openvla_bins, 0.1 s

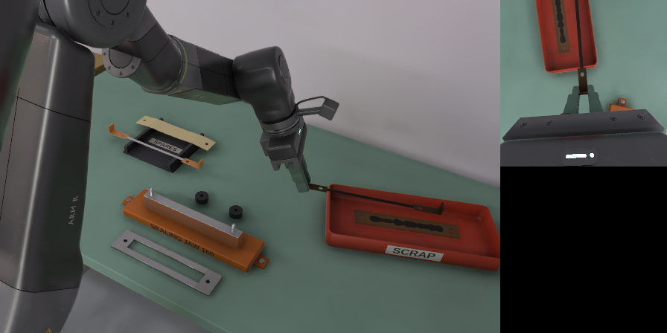R 98 27 832, 34 78 53, -21 61 -76, 15. Camera 666, 6 -77 -64

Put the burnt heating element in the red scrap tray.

145 132 129 128 125 126 0
